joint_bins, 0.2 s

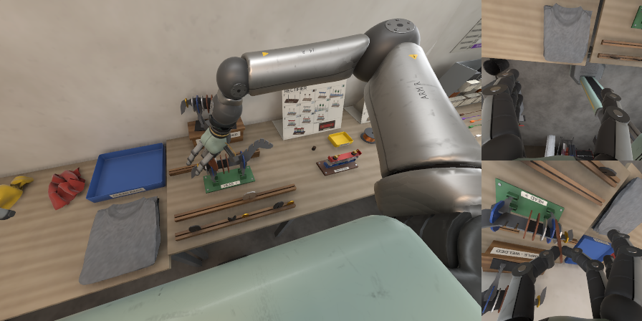R joints 105 28 -101 115 -66 0 60, 499 -20 294, 19 25 -95, -48 86 13, 0, tips 0 -10 144, 23 78 145, 0 5 146, -23 78 145. L joints 14 135 -4 125 -72 43 -146, 340 446 460, 0 0 -100, 0 -100 0, 126, tips 0 76 145, 23 -74 147, 0 -74 147, -23 -74 147. Torso joints 886. Base. Head -16 53. Camera 125 -19 754, 57 -17 -80, -28 -96 0

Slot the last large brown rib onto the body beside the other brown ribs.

135 142 132 131 115 125 162 0 128 128 128 128 128 128 128 128 128 128 128 128 128 128 128 128 128 128 128 255 128 128 128 128 128 128 128 128 128 128 128 128 128 128 128 128 128 128
